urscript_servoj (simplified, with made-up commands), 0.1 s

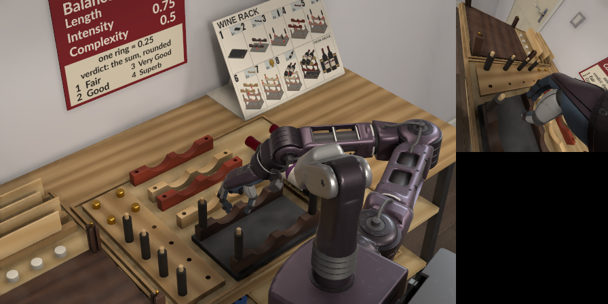R joints 97 84 -98 127 -102 54 -158, 423 -256 160, 0 1 -100, 90 43 0, 27, tips 13 20 104, 20 60 105, 6 60 105, -8 34 55, -18 33 50. Torso joints 679. Base. Camera -291 673 1209, 50 -62 -61, -78 -62 -1
servoj([1.6918, 1.4640, -1.7062, 2.2142, -1.7850, 0.9371, -2.7640])
rq_move(169)
set_thumb([0.013, 0.020, 0.104])
set_index([0.020, 0.060, 0.105])
set_middle([0.006, 0.060, 0.105])
set_ring([-0.008, 0.034, 0.055])
set_little([-0.018, 0.033, 0.050])
set_torso([0.679])
set_base([0.000, 0.000, 0.0000])

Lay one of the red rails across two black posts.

servoj([1.6375, 1.4239, -1.7213, 2.0236, -1.8314, 0.8861, -2.7498])
rq_move(176)
set_thumb([0.013, 0.025, 0.103])
set_index([0.020, 0.058, 0.104])
set_middle([0.006, 0.058, 0.104])
set_ring([-0.008, 0.034, 0.054])
set_little([-0.017, 0.033, 0.050])
